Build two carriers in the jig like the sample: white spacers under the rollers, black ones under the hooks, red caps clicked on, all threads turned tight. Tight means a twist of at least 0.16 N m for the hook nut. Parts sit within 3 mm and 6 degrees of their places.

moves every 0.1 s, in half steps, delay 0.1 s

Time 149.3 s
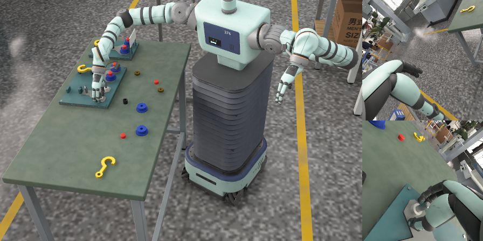C542 R396802624500600500474500403036t513513604i518562605m503560605e422748717 L588738545501600500557500582081t513510603i518411604m503411605e657732594

R506440499t500496500i500508500m500509500
R514416498t500491500i500511500m500511500
R546424490t500492500
R586450479
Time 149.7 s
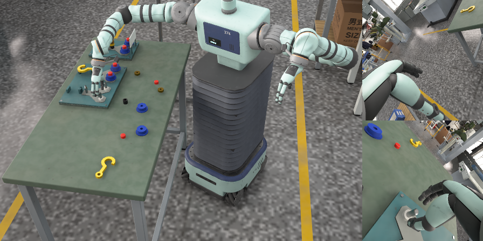C542 R398790623500600500474500404045t513511604i518568606m503568605e421742717 L588738545501600500557500582081t513510603i518411604m503411605e657732594

R608474475
R617490474
R617500474
R615506473
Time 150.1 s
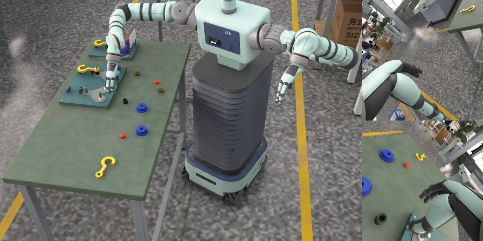C542 R420784618499600500474500404054t513506604i518572606m504572605e420740714 L588738545501600500557499582081t513510603i518411604m503411605e657732594

R604520476
R590534480
R560538486
R529534496
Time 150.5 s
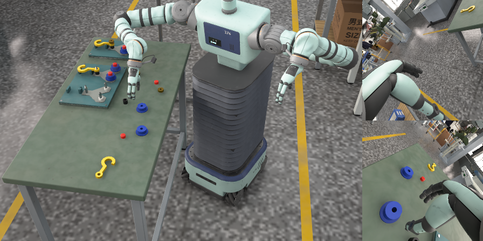C542 R442789612499600500474500404054t513506604i518572606m504572605e420747704 L588738545501600500557499582081t513510603i518411604m503411605e657732594

R510524501
hold
hold
hold
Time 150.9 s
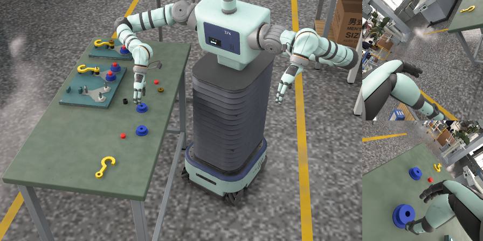C542 R446794611500600500474500404054t513506604i518572606m504572605e421752702 L588738545501600500557500582081t513510603i518411604m503411605e657732594

hold
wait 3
R498512502
R498526502
R499536504
